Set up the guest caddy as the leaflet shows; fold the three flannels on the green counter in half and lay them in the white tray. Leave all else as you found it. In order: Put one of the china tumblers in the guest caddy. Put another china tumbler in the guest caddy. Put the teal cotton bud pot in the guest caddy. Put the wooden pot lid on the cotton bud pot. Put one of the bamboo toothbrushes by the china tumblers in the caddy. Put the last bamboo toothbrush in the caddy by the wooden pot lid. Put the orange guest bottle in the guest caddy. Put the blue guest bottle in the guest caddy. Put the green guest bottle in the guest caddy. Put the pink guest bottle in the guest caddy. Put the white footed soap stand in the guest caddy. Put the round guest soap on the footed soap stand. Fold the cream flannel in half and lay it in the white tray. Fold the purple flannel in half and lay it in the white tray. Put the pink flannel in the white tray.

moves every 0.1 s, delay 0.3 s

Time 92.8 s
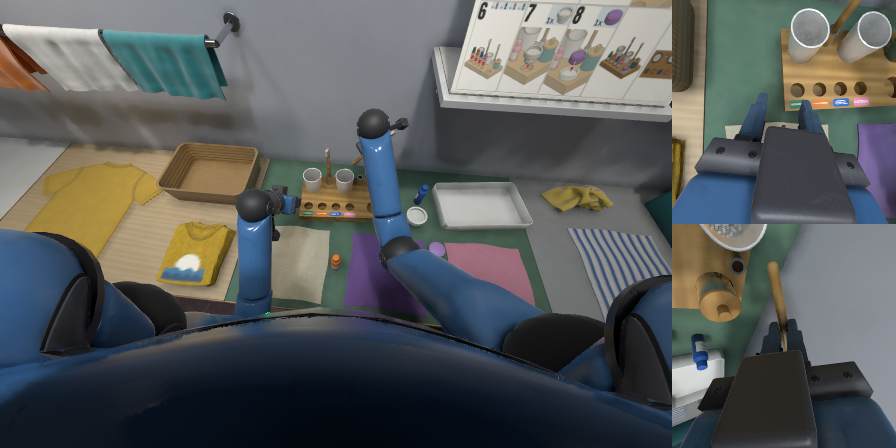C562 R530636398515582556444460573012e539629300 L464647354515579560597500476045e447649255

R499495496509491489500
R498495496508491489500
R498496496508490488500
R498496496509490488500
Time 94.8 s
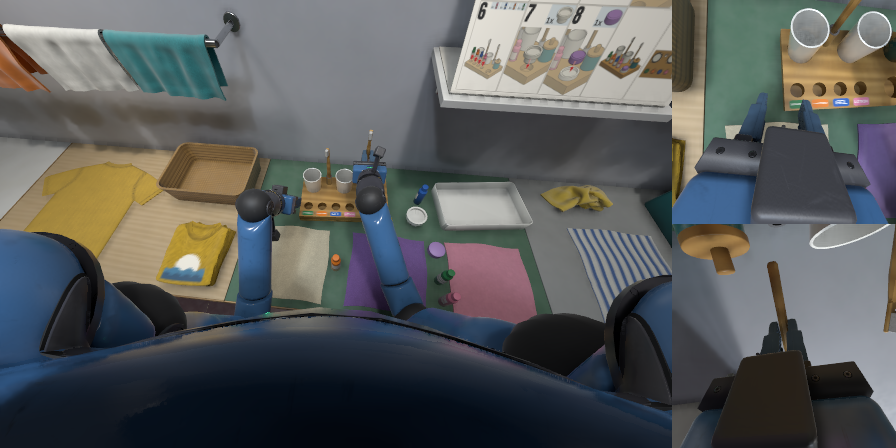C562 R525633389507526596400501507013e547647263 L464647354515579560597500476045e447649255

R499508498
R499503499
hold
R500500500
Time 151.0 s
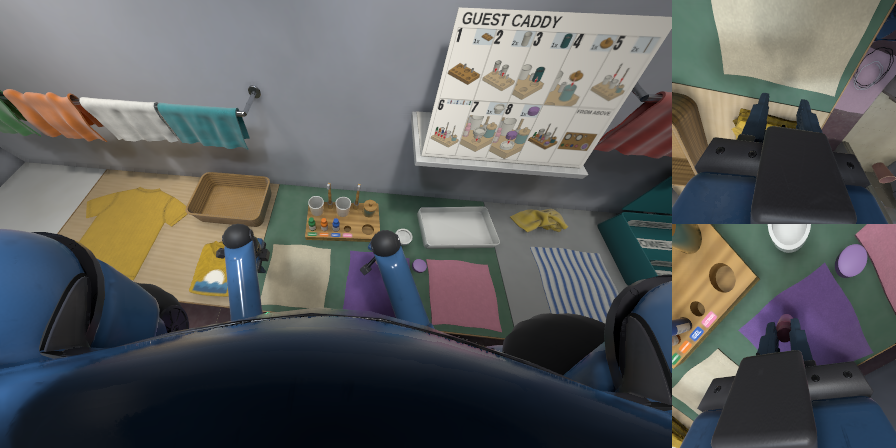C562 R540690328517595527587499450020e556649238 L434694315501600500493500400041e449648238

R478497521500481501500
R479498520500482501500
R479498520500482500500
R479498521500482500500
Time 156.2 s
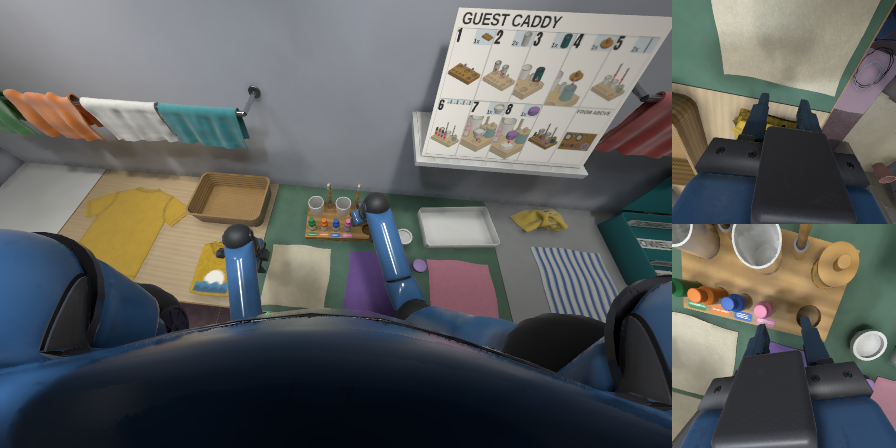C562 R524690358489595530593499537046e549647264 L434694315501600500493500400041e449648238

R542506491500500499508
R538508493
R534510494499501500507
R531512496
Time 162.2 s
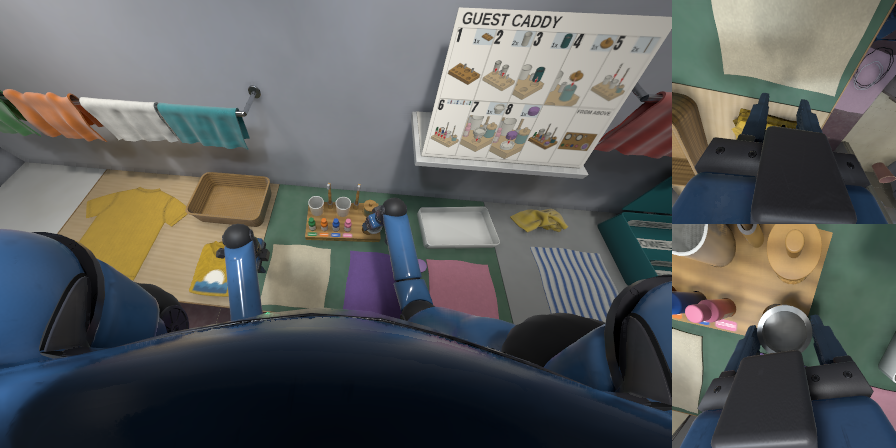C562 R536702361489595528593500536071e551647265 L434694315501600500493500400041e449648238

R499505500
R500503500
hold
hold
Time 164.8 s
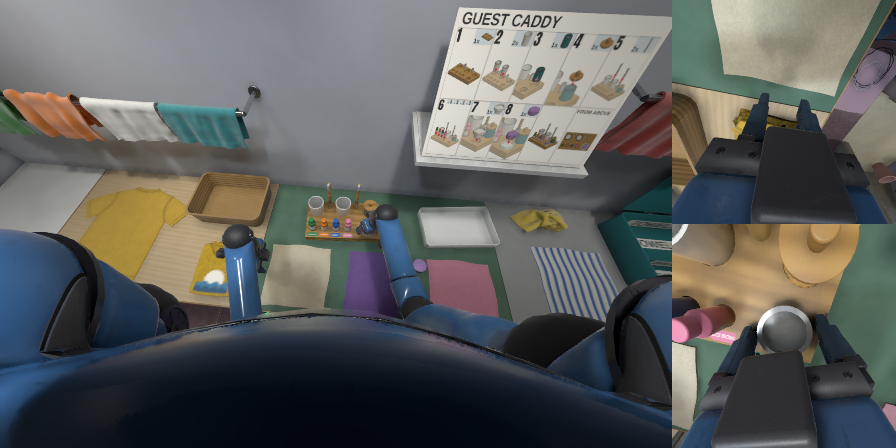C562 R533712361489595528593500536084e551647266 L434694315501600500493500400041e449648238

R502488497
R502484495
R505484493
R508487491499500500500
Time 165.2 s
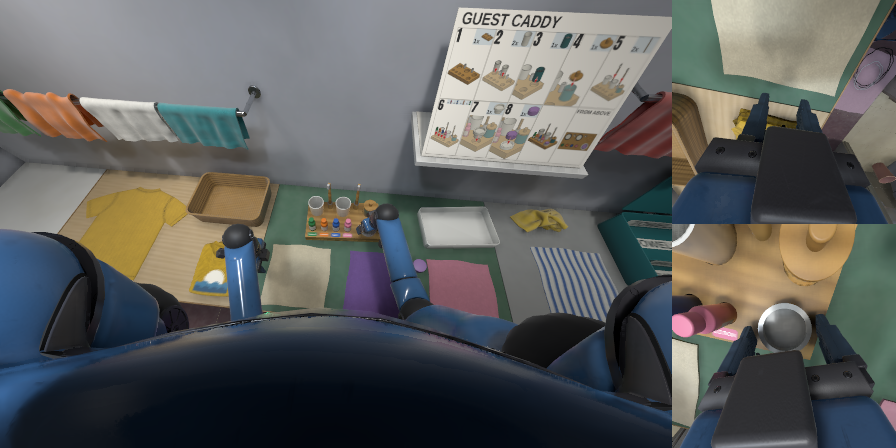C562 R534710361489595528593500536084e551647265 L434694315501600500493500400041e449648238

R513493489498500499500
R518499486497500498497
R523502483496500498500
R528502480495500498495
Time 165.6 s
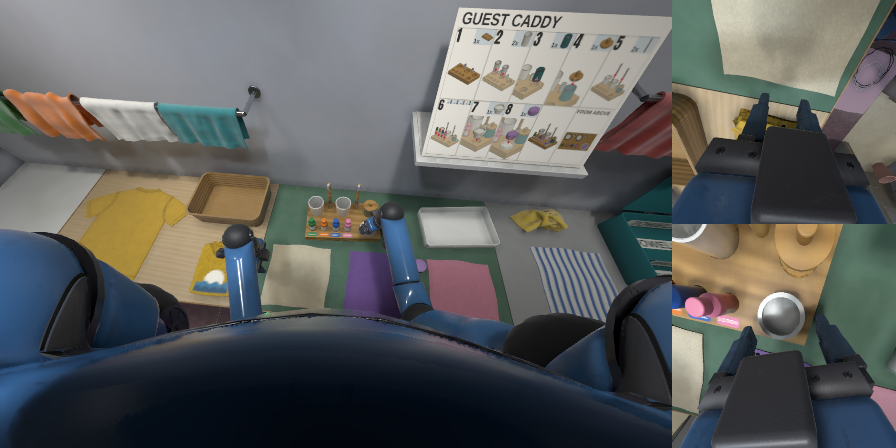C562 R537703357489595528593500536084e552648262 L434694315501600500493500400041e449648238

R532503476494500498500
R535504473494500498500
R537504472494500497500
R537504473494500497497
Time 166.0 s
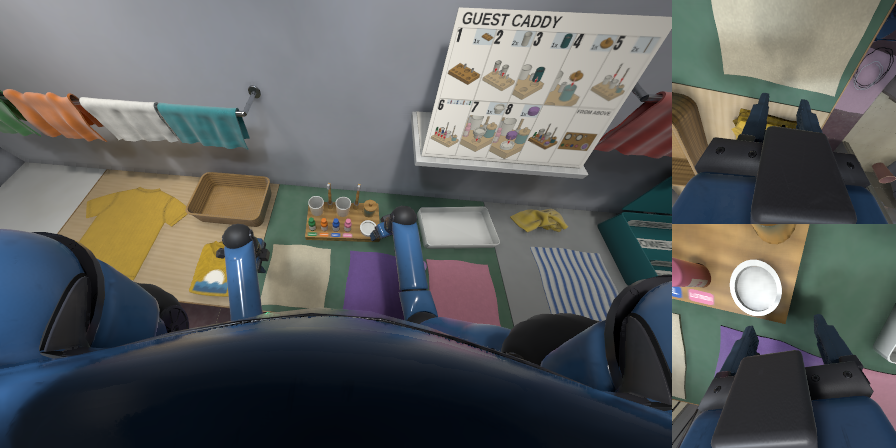C562 R548704349492597521593500536079e553649257 L434694315501600500493500400041e449648238

R536504473493500497500
R536503473493500497500
R533503475494500497500
R529503478495501497500
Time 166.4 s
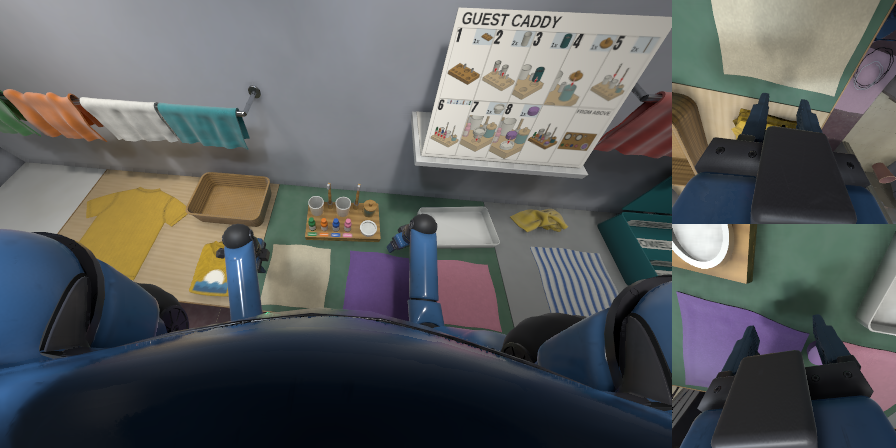C562 R566706335496599511593500536076e555649250 L434694315501600500493500400041e449648238

R525503482496500498500
R520503486496500498496
R514506490
R510509493499500499500
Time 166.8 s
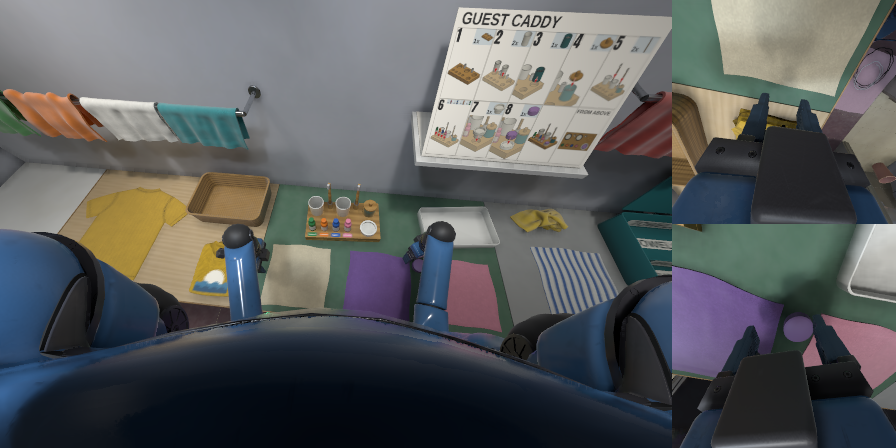C562 R578707326498600504593500536076e555649248 L434694315501600500493500400041e449648238

R506509495
R503506498
R501503499
hold
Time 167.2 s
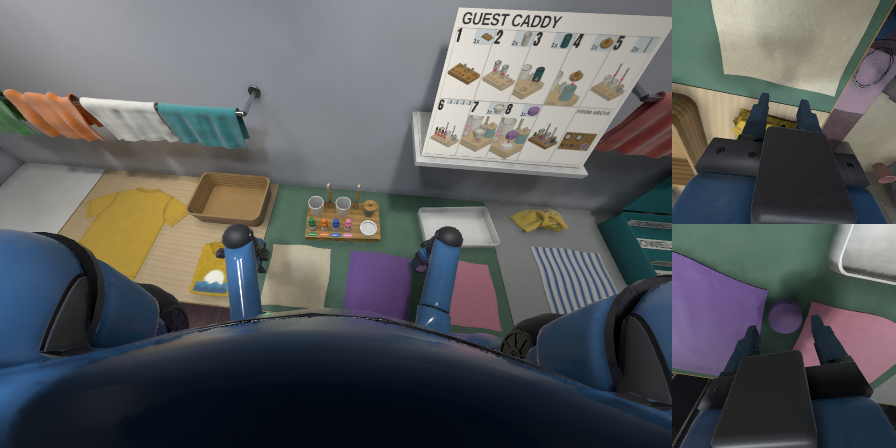C562 R584711322500600501593500536072e555649247 L434694315501600500493500400041e449648238

hold
R500500500
hold
R500502500
R500505500499500500497
R500508500
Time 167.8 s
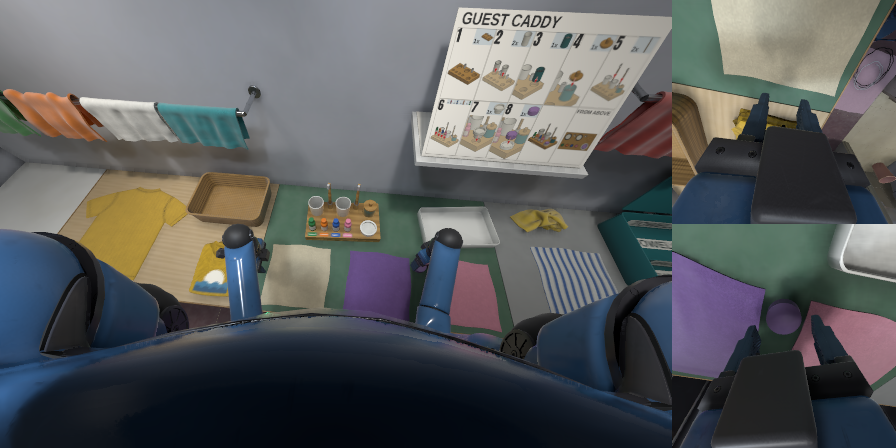C562 R584712322500600501593500536072e555649247 L434694315501600500493500400041e449648238

R500511500
R500512500
R500511500
R500509500500500500500
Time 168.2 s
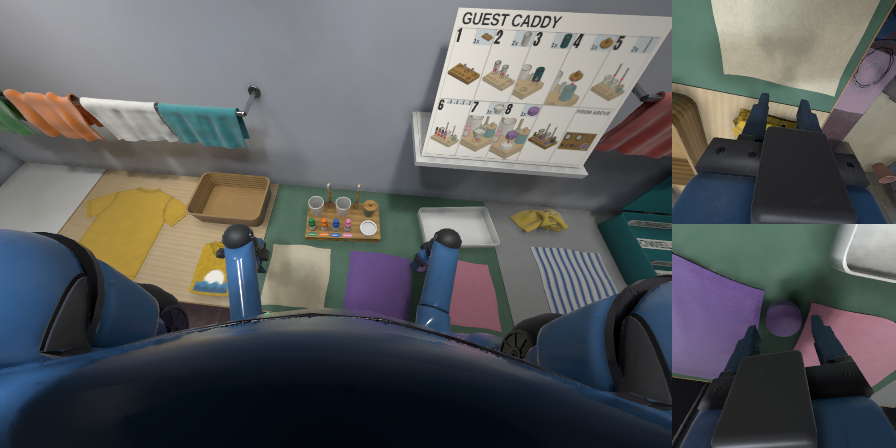C562 R584715322500600500593500536072e555649248 L434694315501600500493500400041e449648238

R499506500
hold
hold
R500500500500500500495
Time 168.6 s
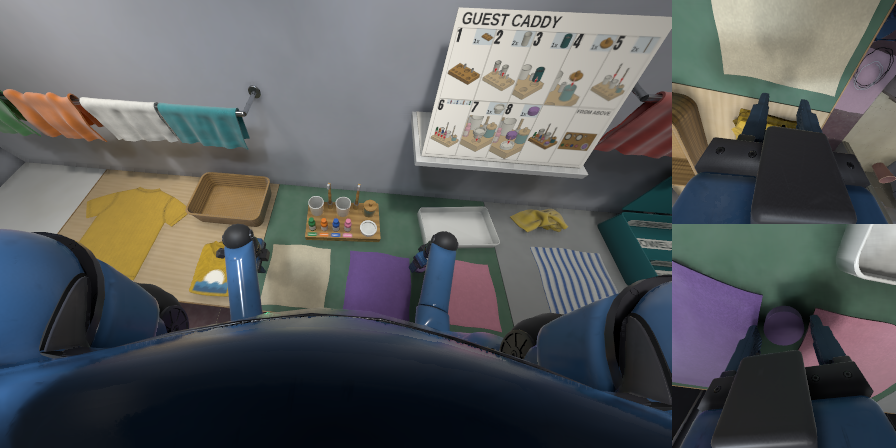C562 R584720322500600500593500536069e555649248 L434694315501600500493500400041e449648238

hold
R500500500500500500495
hold
R500499500500500500495
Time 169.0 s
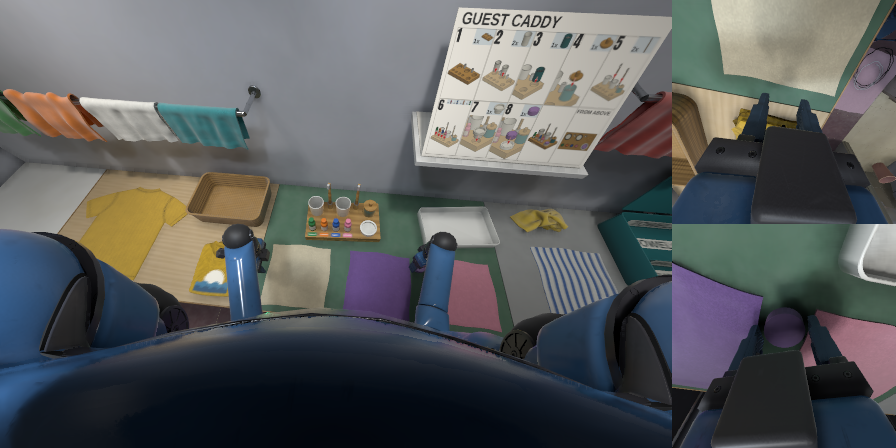C562 R584720322500600500593500536065e555649248 L434694315501600500493500400041e449648238

hold
R500500500500500500495
hold
hold
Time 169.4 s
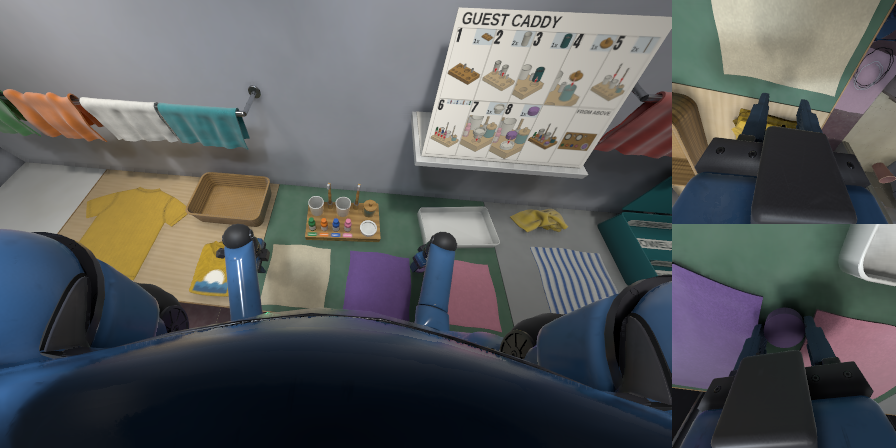C562 R584720322500600500593500536055e555649248 L434694315501600500493500400041e449648238

hold
R500497501500500500495
R499493501
R498487502
R497482502
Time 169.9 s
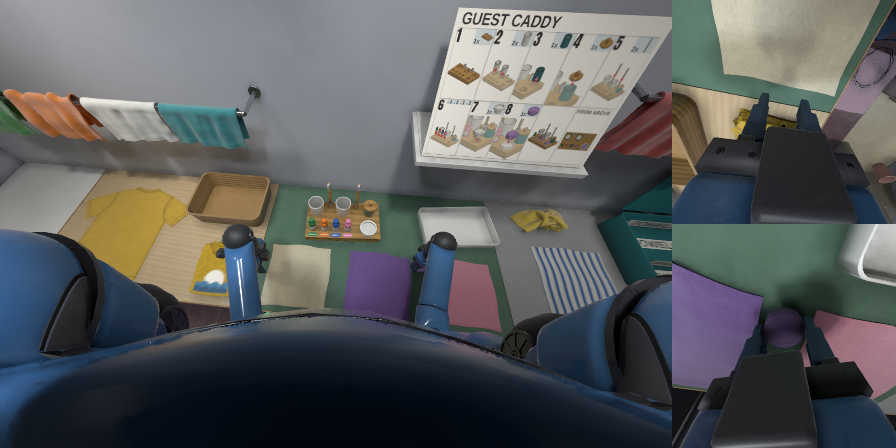C562 R584720322500600500593500536053e555649248 L434694315501600500493500400041e449648238

R495478504
R492475505
R489478508
R485484512
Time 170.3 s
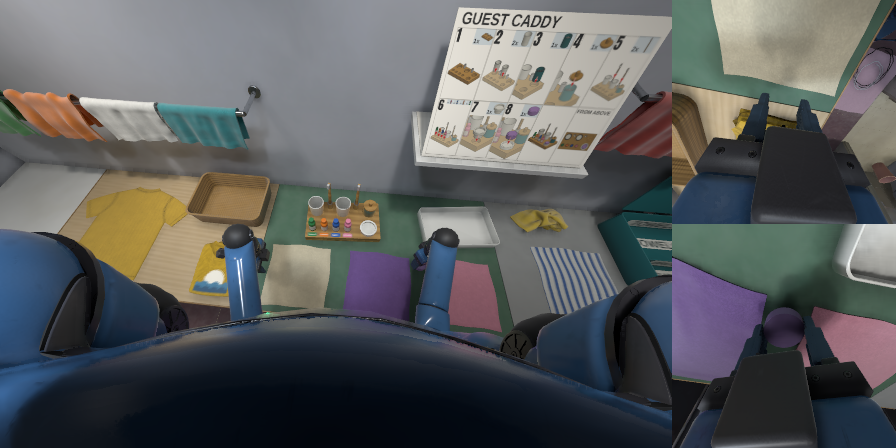C562 R583712323500600500593500536053e555649248 L434694315501600500493500400041e449648238

R480490516
R475494519
R471497522
R469498524
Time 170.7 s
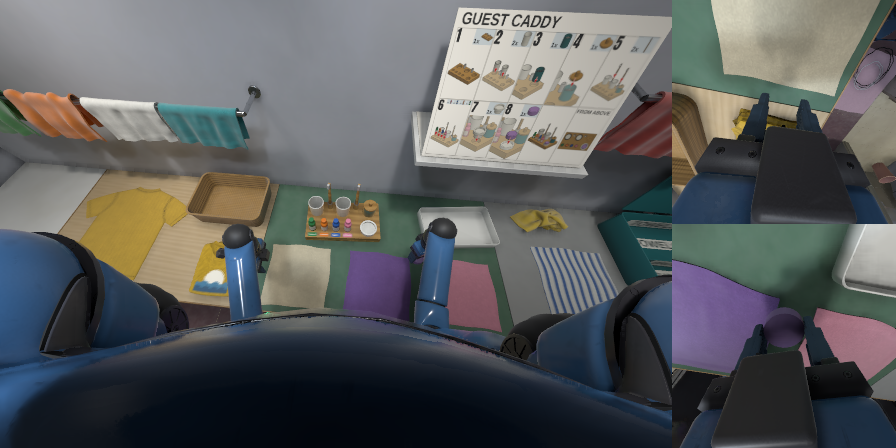C562 R577705327500600500593500536053e555649250 L434694315501600500493500400041e449648238

R468498524
R468498524
R468498525
R468497525
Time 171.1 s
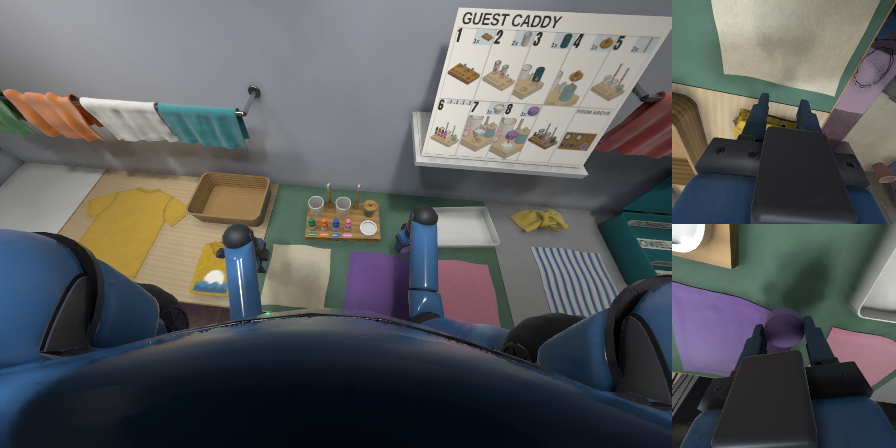C562 R564704337500600499593500536053e555649257 L434694315501600500493500400041e449648238

R468497524
R469498524
R472498522
R475498519
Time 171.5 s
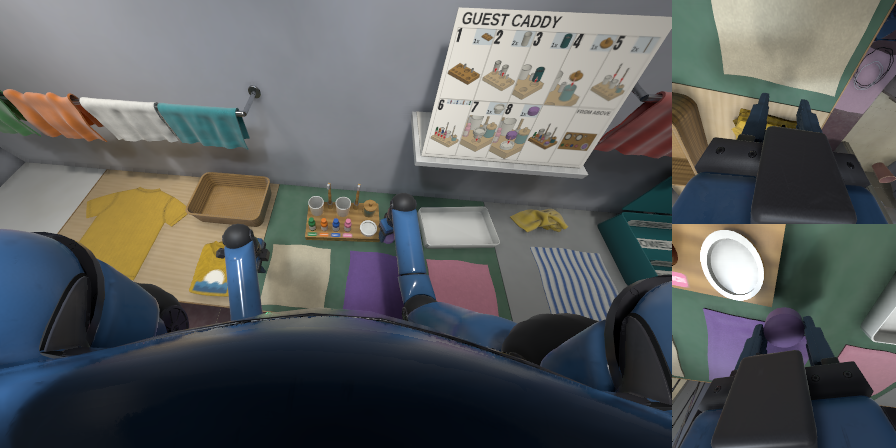C562 R548703349500600499593500536053e552646270 L434694315501600500493500400041e449648238

R480498515
R485499512
R490502507
R495505504
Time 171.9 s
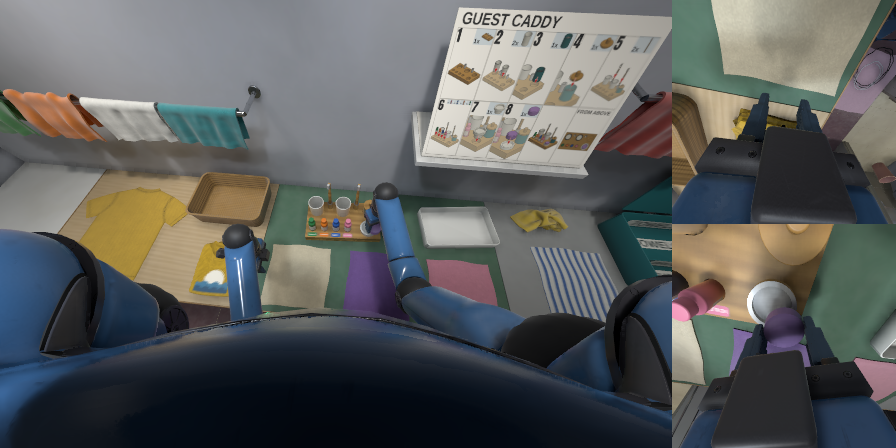C562 R537702358500600499593500536053e549642279 L434694315501600500493500400041e449648238

R498507501
R499506500
R500504500
hold
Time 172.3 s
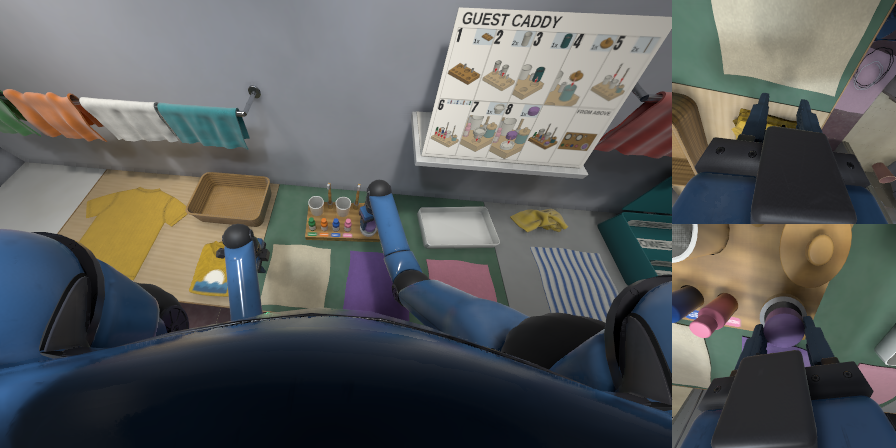C562 R534704360500600499593500536053e547641282 L434694315501600500493500400041e449648238

hold
R500501500
R500503499
R500504500
R500505500
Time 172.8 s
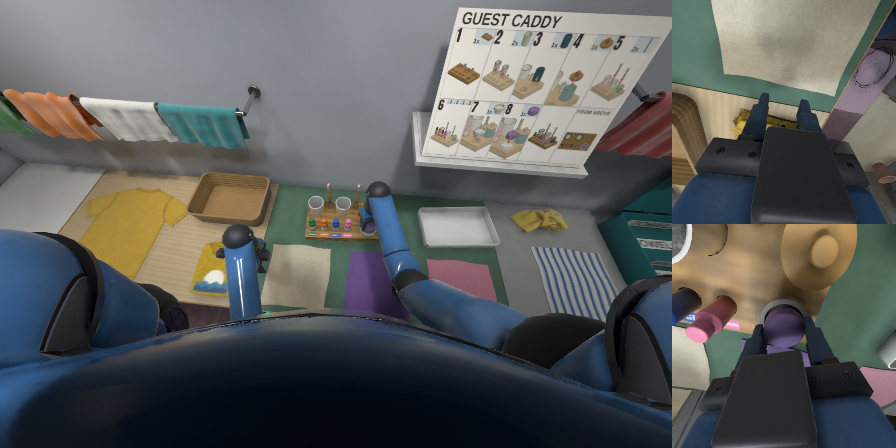C562 R534706360500600500593500536053e547641282 L434694315501600500493500400041e449648238

R500505500
R500504499
R500502499
hold
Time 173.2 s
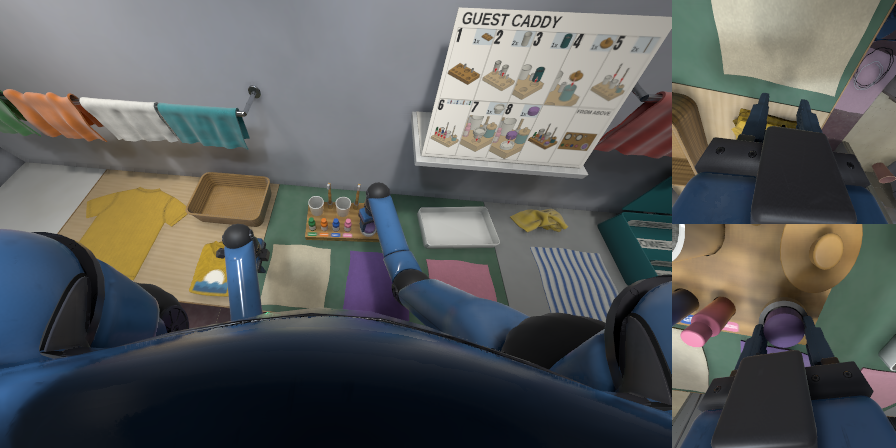C562 R534707360500600500593500536053e547641282 L434694315501600500493500400041e449648238

hold
R500501500500500500513
hold
hold
hold
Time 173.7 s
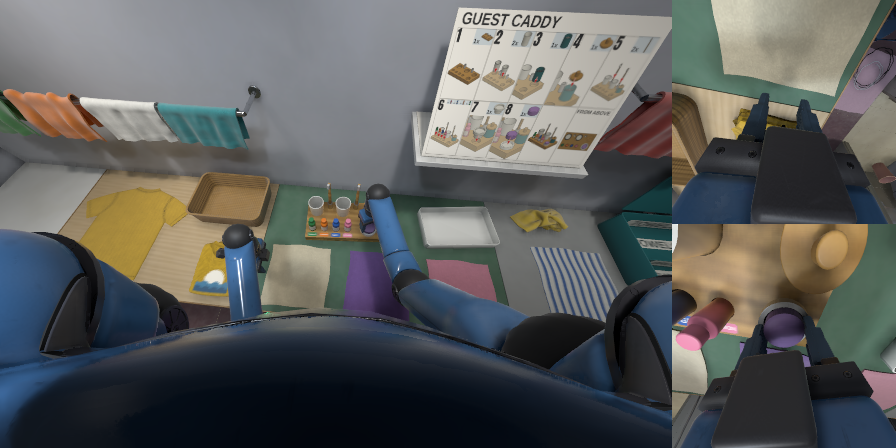C562 R534709360500600500593500536053e547641282 L434694315501600500493500400041e449648238

hold
R500499500
R500497500
R500495499
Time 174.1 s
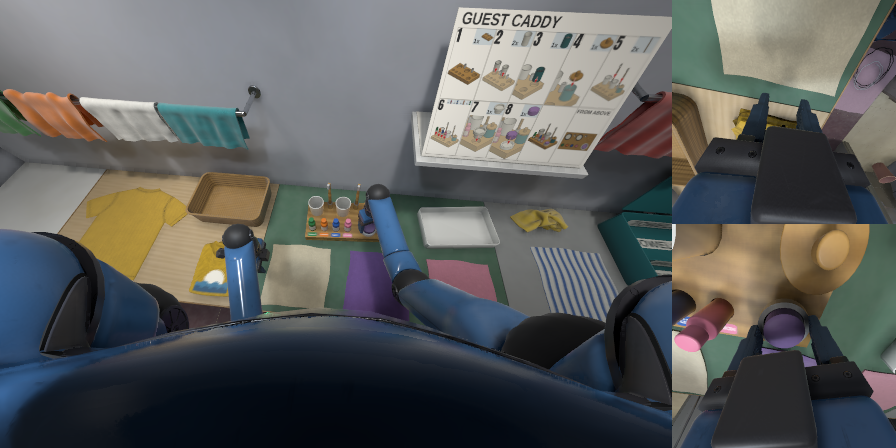C562 R534709360500600500593500536066e547641282 L434694315501600500493500400041e449648238

R500490499
R500484498
R499481497500499500500
R497482495500498500500
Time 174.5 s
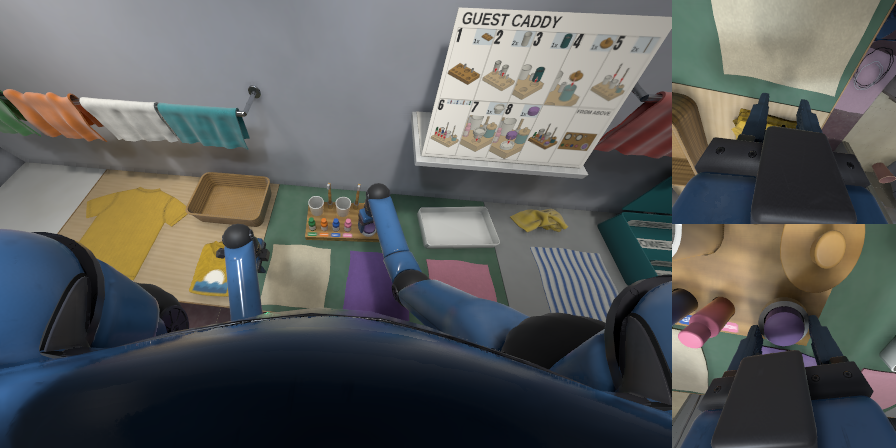C562 R534706360500600500593500536066e547641282 L434694315501600500493500400041e449648238

R494485490500495500497
R490490486499491500500
R486495482499487500500
R483498478500484500500
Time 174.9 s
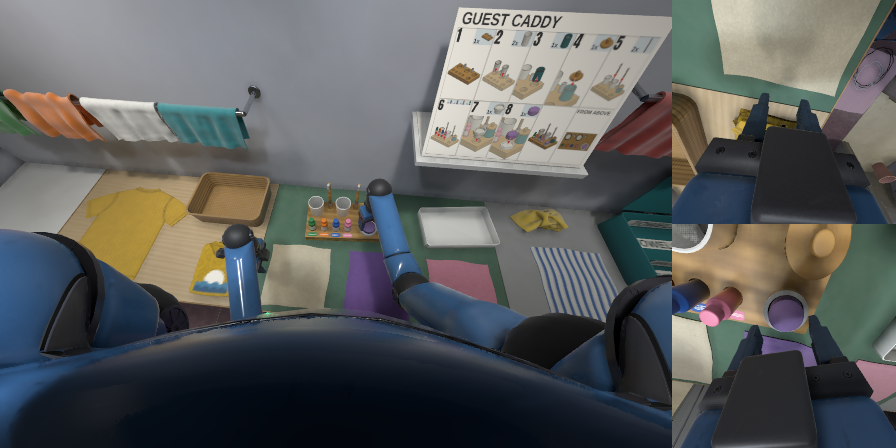C562 R532699357500600500592500540066e547642279 L434694315501600500493500400041e449648238

R482498475500483500493
R481498475500482500500
R481499475500482500497
R481500475500483500500
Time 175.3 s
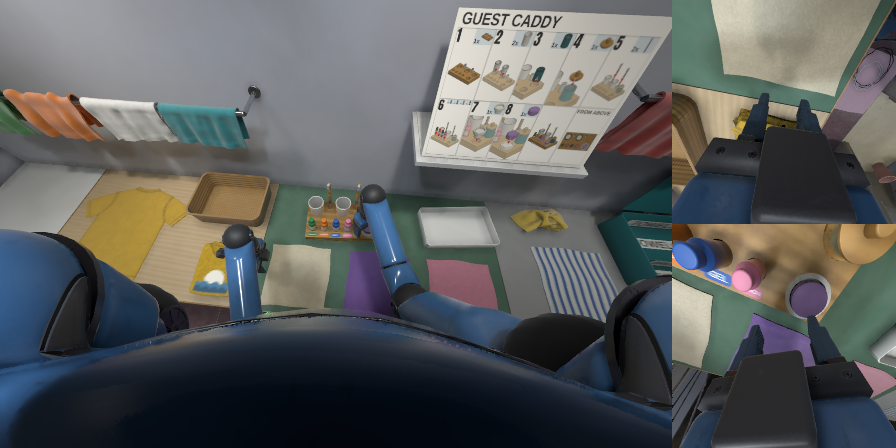C562 R526697349500600500582500557057e547644274 L434694315501600500493500400041e449648238

R481502476500484501497
R480503477499484501500
R478505477499484500500
R474509475500484500500
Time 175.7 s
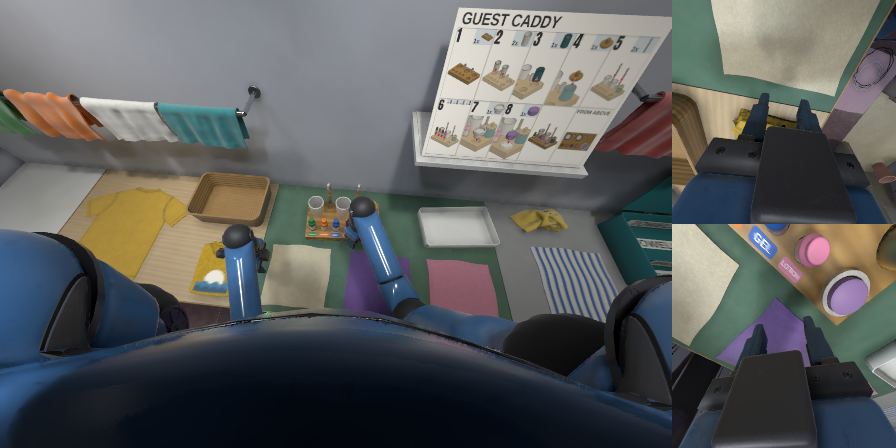C562 R518697338500600500564499577050e546647265 L434694315501600500493500400041e449648238

R471512474500484500496 L500501500
R470514473500485500500 L500505500
R470516474500485501500 L500510500500501500500
R472516475500485501500 L501516499
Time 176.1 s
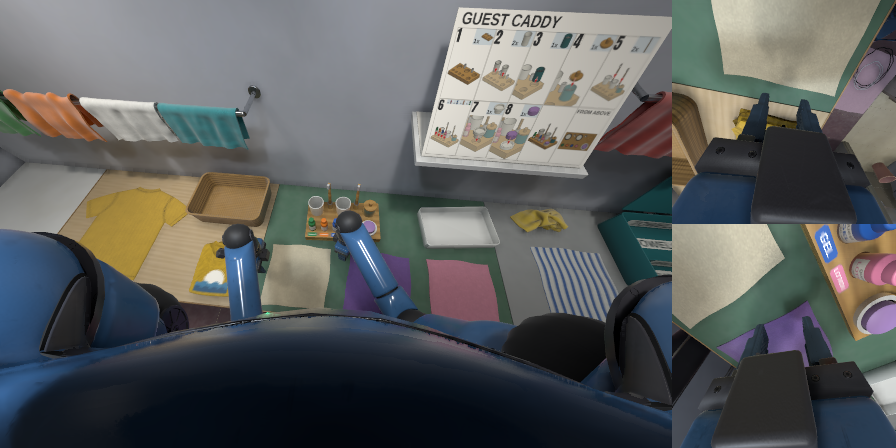C562 R505701326501600500540500592046e546648258 L434694315501600500493500400041e449648238

R474514478500487501497 L502522500500501501500
R478512481499490500500 L502528500500501501500
R484512486499492500500 L502530500
R489515491500495501500 L501528500501501500500
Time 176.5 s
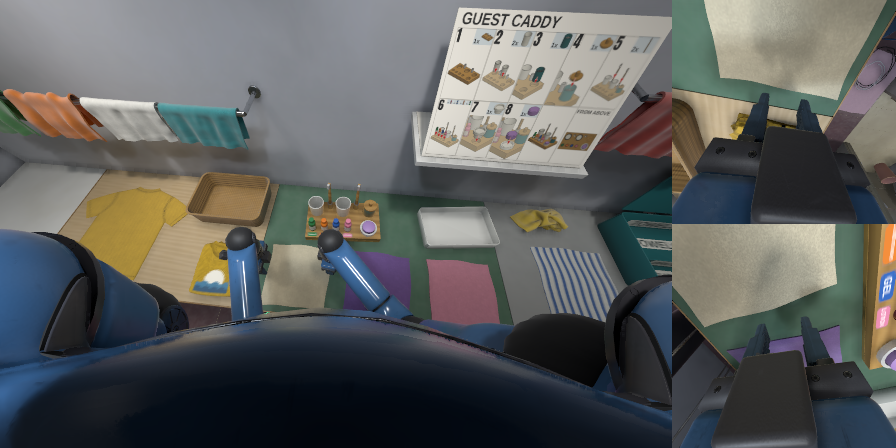C562 R493708315500600501518499598043e545648255 L434701315500600500492500400041e449648237

R494518495500497501500 L501524500
R498518498 L500521500
R500515500 L500517500
R500511500 L500512500
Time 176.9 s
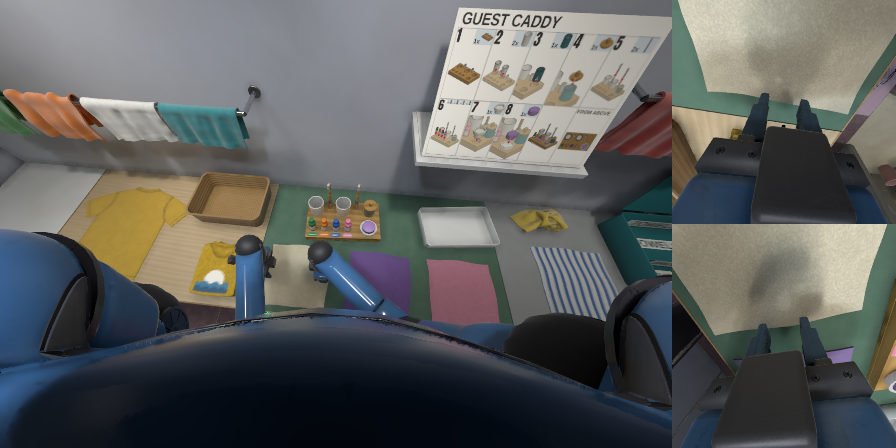C562 R487715311500600500510500600043e544648254 L435714315500600500490500400041e449648237

R500507500 L500508500
R500504500 L500505500
R500504500 L500504500
R500504500 L500504500
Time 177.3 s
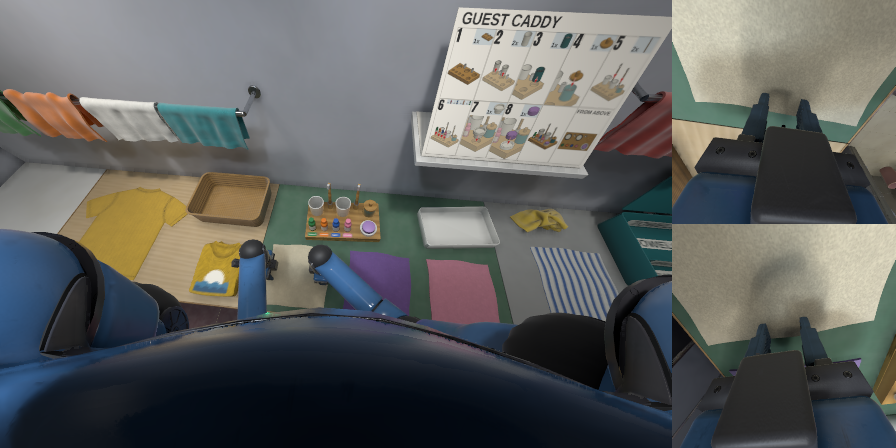C562 R487720310500600500510500600043e543648255 L435720315500600500490500400041e449648237

hold
R500501500 L500501500
hold
hold
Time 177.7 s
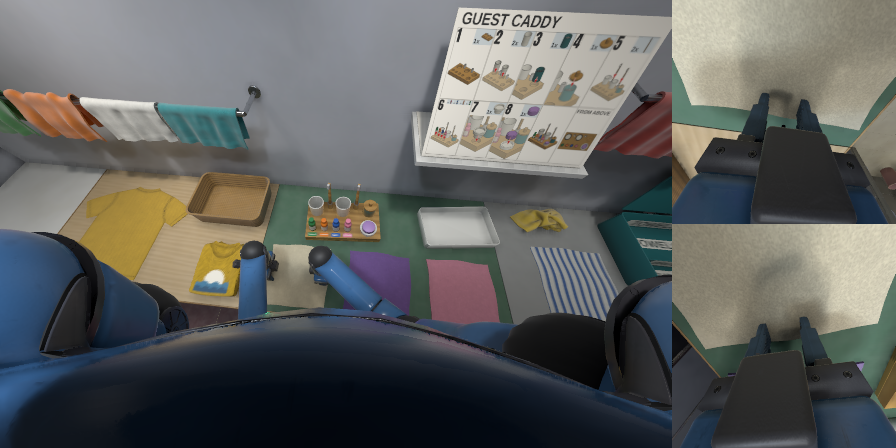C562 R487721311500600500510500600043e543648255 L435722316500600500490500400041e449648238

R500501500500500500492 L500501500500500500494
hold
R500500500500500500492
hold
R500501500
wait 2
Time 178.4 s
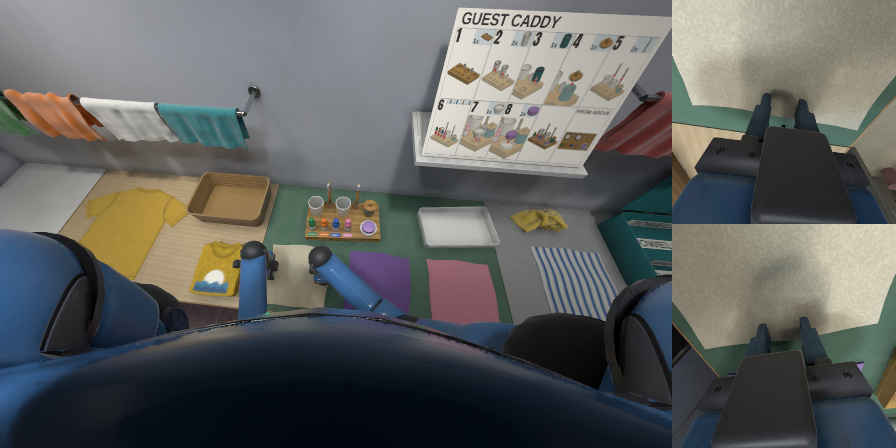C562 R487721311500600500510500600036e543648255 L435722316500600501491500400035e449648238

R500501500500500500493 L500501500500500500493
hold
hold
L500501500500500500504
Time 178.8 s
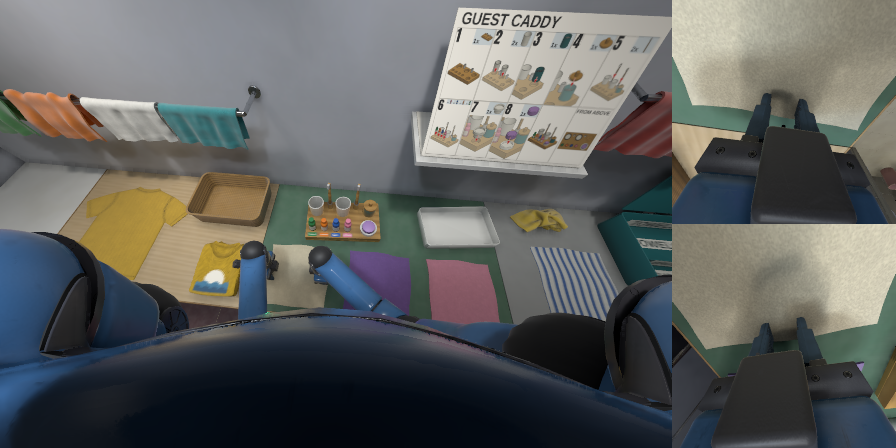C562 R487722311500600500510500600029e543648255 L435722316500600501491500400035e449648238

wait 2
R501500500500500500494 L500501500499500500494
hold
R500501500
hold
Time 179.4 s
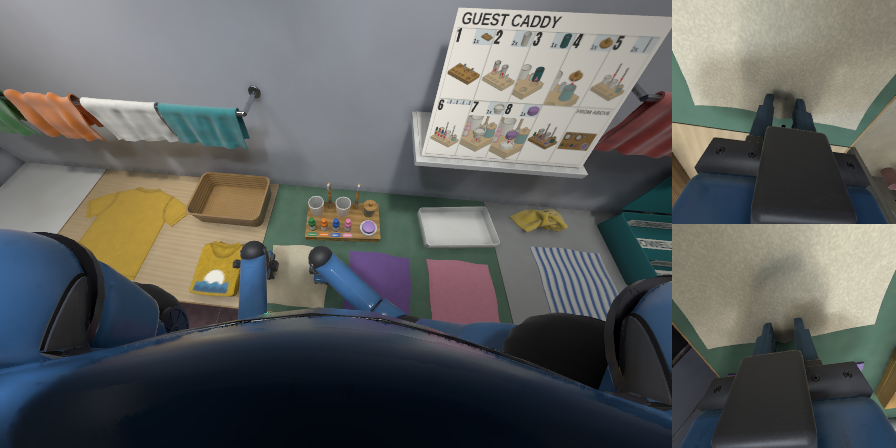C562 R487721311500600500510500600029e543648255 L435722316500600500491500400029e449648238

hold
hold
R500501500500500500494 L500501500500500500493
hold
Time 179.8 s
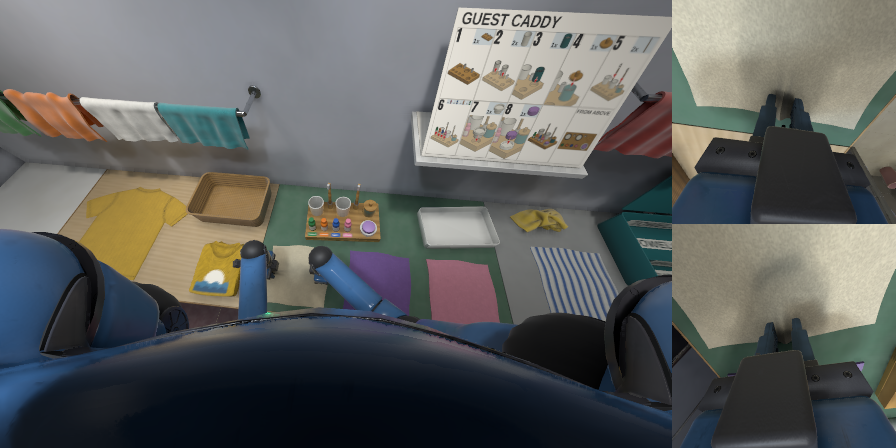C562 R487721311500600500510500600023e543648255 L435722316500600500491500400024e449648238

hold
hold
R500500500500500500493 L500501500500500500494
hold
R500501500
